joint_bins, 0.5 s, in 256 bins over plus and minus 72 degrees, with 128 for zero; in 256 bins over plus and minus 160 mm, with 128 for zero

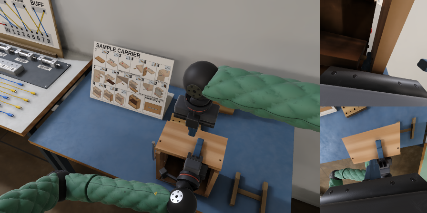R joints 110 39 -104 124 102 -81 -99, 609 -75 358, 0 0 -100, 2 -100 0, 0. L joints 34 16 -70 124 -48 -88 155, 643 -101 250, 100 3 0, 0 0 100, 16. Torso joints 752. Base. Camera 213 -130 931, 60 24 -76, 37 -93 0

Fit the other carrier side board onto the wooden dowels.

128 128 128 128 128 128 128 0 127 129 127 127 126 129 129 0 128 128 128 128
